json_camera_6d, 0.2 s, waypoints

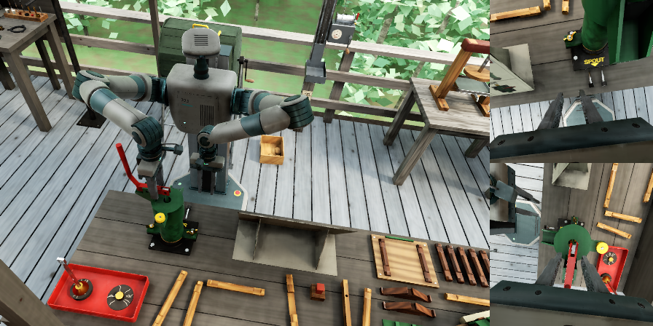R -299 89 1113, -9 69 72, -14 71 -69, 50. L -161 114 1358, -10 82 57, -99 -15 4, 40. Base. Camera 1206, 8 -69 -72
{"right": {"position": [-0.299, 0.089, 1.113], "rotation": [0.987, 0.158, -0.035, -0.138, 0.707, -0.694], "gripper": 0.050}, "left": {"position": [-0.161, 0.114, 1.358], "rotation": [-0.121, 0.554, -0.824, -0.988, -0.151, 0.043], "gripper": 0.040}, "base": [0.000, 0.000, 0.000]}

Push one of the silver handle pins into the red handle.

{"right": {"position": [-0.299, 0.082, 1.106], "rotation": [0.987, 0.159, -0.034, -0.138, 0.707, -0.694], "gripper": 0.050}, "left": {"position": [-0.223, 0.114, 1.376], "rotation": [-0.121, 0.553, -0.824, -0.987, -0.156, 0.040], "gripper": 0.040}, "base": [0.000, 0.000, 0.000]}
